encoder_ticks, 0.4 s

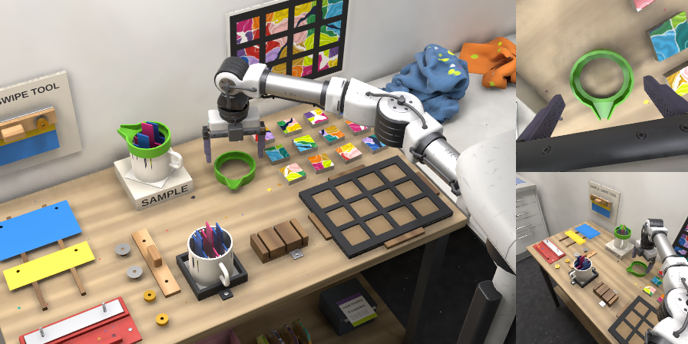R joints -5 94 -94 48 -85 90 -115, 840 334 880, 0 0 -100, -20 -98 0, 110. Torso joints 600. Camera -417 731 2061, 69 -25 -68, -34 -94 1
1987,3115,982,2593,1079,3070,736,110,600

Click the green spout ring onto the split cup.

1988,3088,971,2592,1068,3045,735,110,600
